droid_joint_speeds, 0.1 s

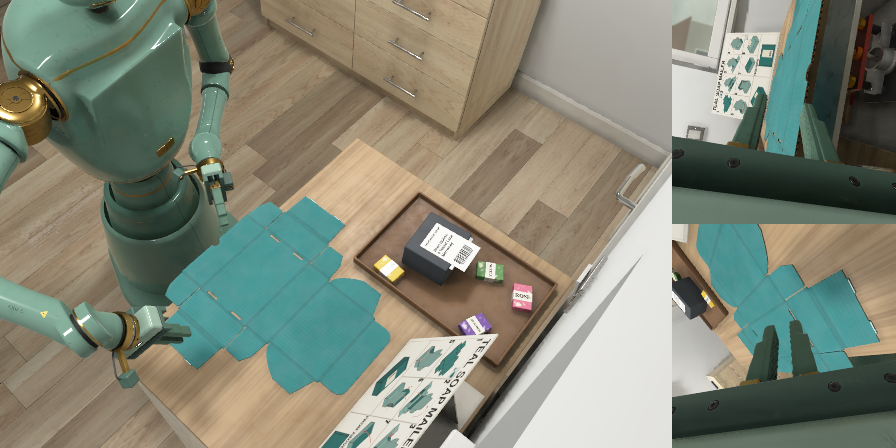R joints 81 72 -76 87 -83 71 18, 547 -369 950, 31 56 -77, -44 -64 -64, 14. L joints 1 18 -55 111 -62 -22 -11, 373 -56 829, 78 -62 -8, -8 3 -100, 36. Torso joints 289. Base. Camera 1039 -605 2061, -29 46 -84, 83 56 2

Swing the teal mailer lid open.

[-0.13, 0.02, 0.05, -0.05, 0.19, -0.20, -0.13, 0.86, 0.24, -0.15, -0.09, -0.63, -1.71, -0.12, 1.79, 0.68, 0.000, 0.000, 0.000, 0.00]
